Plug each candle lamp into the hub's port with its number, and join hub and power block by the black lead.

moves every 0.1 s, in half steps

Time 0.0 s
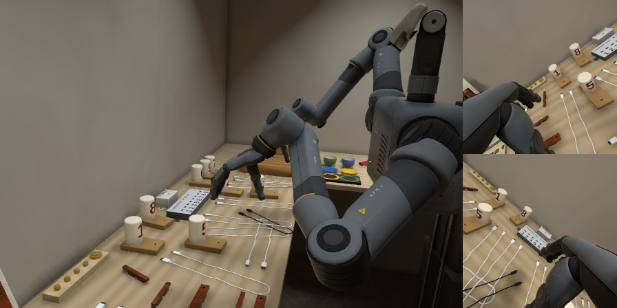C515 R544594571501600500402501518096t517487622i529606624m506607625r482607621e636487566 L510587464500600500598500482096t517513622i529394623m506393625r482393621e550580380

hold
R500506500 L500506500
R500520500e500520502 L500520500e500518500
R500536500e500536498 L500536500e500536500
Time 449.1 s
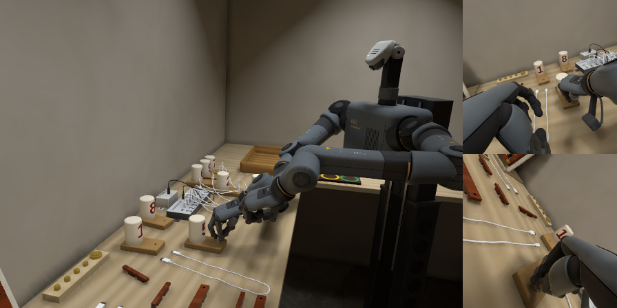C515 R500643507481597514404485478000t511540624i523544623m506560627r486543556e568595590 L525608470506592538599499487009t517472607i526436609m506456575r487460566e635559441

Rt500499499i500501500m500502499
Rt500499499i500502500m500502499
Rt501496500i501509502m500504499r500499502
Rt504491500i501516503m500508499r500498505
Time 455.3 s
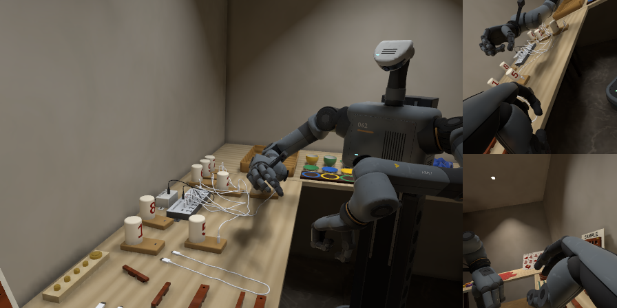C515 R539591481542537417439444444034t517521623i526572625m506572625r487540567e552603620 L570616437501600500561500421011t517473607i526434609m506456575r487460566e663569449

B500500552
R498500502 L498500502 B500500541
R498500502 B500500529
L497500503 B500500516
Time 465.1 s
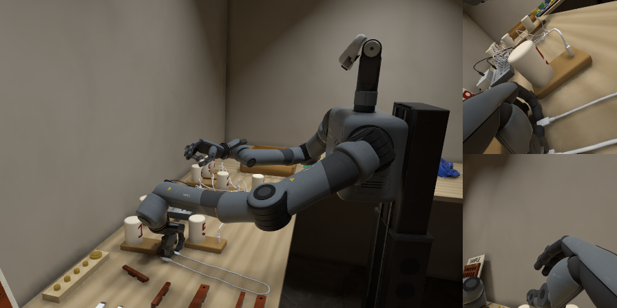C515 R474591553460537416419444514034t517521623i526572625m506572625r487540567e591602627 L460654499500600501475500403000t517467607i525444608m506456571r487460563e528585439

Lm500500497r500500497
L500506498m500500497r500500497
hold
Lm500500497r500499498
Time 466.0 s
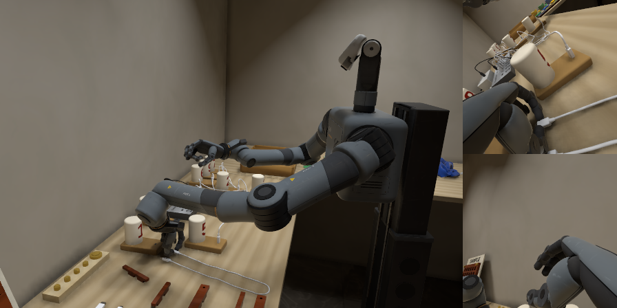C515 R473591553460537416418444514034t517521623i526572625m506572625r487540567e591602627 L460652499500600501475500403000t517467607i525444609m506455564r487458557e528585438

L502434502498498498500
L503440503492490500500
L504456507484478503500
L507468511477468505500
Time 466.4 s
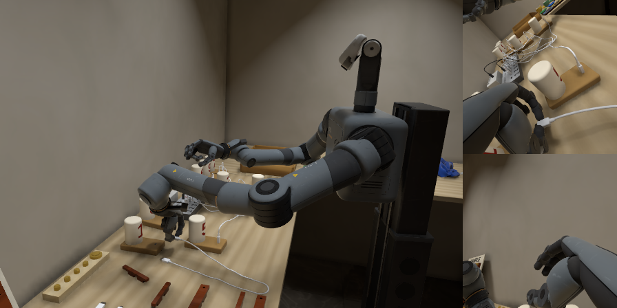C515 R473591553460537416419444514034t517521623i526572625m506572625r487540567e591602627 L461640500499600494483494402000t517467607i525444609m506455564r487458557e528580433

L507470513473464506500
L510472516468458505500
L510474518464454506500e487466505
L511476520465454508500
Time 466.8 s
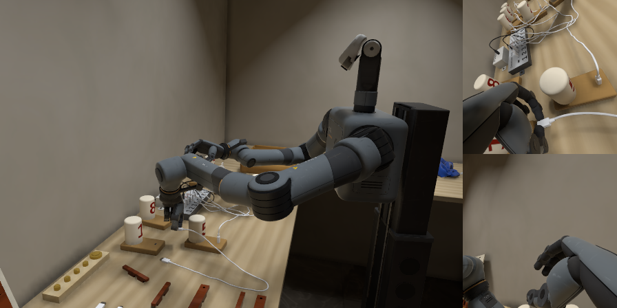C515 R473591553460537416418444514034t517521623i526572625m506572625r487540567e591602627 L462634502500596471514471405000t517467607i525444609m506455564r487458557e527574431

L511478520465454508500
L511480520465452508500
L508482519467452509500
L510484516482456518500
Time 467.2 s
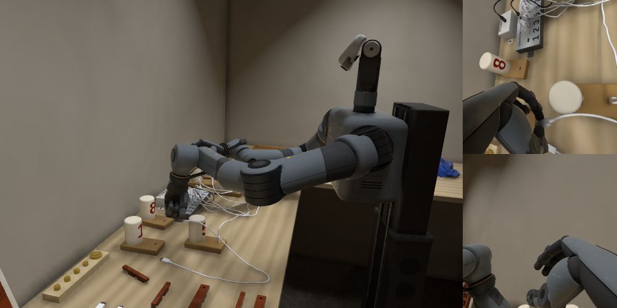C515 R473591553460537416419444514034t517521623i526572625m506572625r487540567e591602627 L465629505509585449547451426000t517467607i525444609m506455564r487458557e523570439

L513482513498458529500
L517482511508460537500
L517484511513462542500
L517486513514462544500
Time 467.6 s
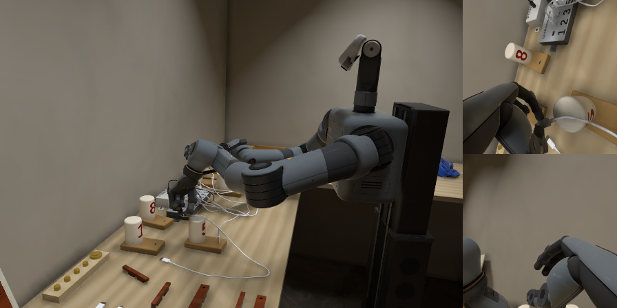C515 R473591553460537416419444514034t517521623i526572625m506572625r487540567e591602627 L467625508501588453577470444000t516467607i525444609m506455564r487458557e524571435

L516486515513462542500t503490495r500499499
L516484515513462542500
L516486515516464544500e503520505
L517486513518466543500
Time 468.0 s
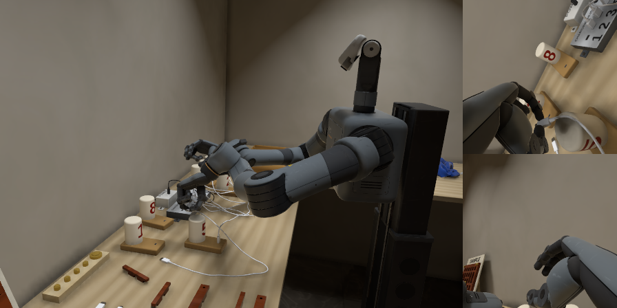C515 R473591553460537416418444514034t517521623i526572625m506572625r487540567e591602627 L470622511486591460593498464000t517467607i525444609m506455564r486457556e526575434

L517486513523470540500
L517486511535480535500
L516486509544492531500
L516484507550498530500e533524456
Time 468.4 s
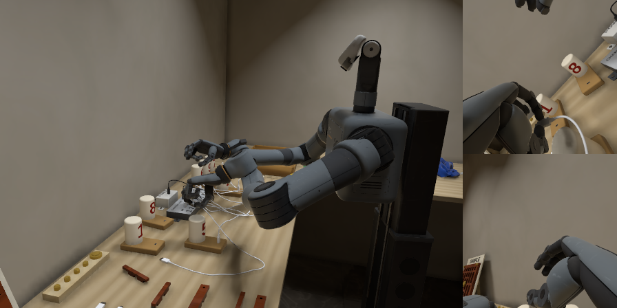C515 R473591553460537416418444514034t517521623i526572625m506572625r487540567e591602627 L473619515464591480593534487000t517467607i525444609m506455564r486457556e530582431

R503500495 L518484508550500532500e534524460
R512502489 L519486510550500532500e535528465
R522506481 L519488512550500530500e537532473
R530508471 L519488512550500530500e535534482
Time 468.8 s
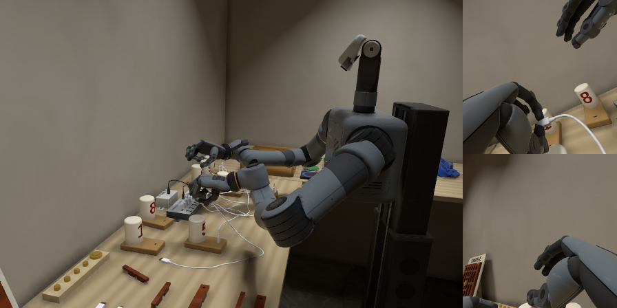C515 R476592551460537416419444514034t517521623i526572625m506572625r487540567e593605626 L476615518443581513582557504000t517467607i525444609m506455564r486457556e537588423

R537512465 L519486512550498532500e530536489
R542514460 L518486515547498528500e524536499
R544518457 L516486517543500525500e520532506
R538526457 L516488517536500523500e514528509
